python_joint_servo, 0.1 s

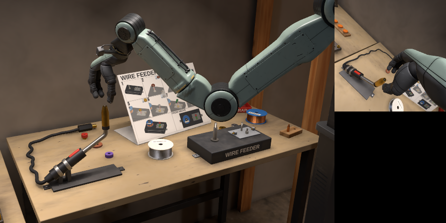R joints -67 40 94 -24 -102 29, 398 594 289, 0 0 -100, 89 45 0, 48, tips 20 22 148, 31 89 150, 8 90 150, -13 49 80. Torso joints 684. Base. Camera -801 703 675, 91 -24 -35, -25 -97 2
arm.servo_j([-1.176, 0.697, 1.633, -0.410, -1.789, 0.505])
arm.gripper.move(0.048)
arm.move_thumb(0.020, 0.022, 0.148)
arm.move_index(0.031, 0.089, 0.150)
arm.move_middle(0.008, 0.090, 0.150)
arm.move_ring(-0.013, 0.049, 0.080)
torso.move(0.684)
base.move(0.000, 0.000, 0.000)

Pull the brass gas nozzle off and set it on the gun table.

arm.servo_j([-1.178, 0.651, 1.616, -0.406, -1.731, 0.531])
arm.gripper.move(0.042)
arm.move_thumb(0.020, 0.026, 0.148)
arm.move_index(0.031, 0.085, 0.150)
arm.move_middle(0.008, 0.085, 0.150)
arm.move_ring(-0.013, 0.048, 0.080)
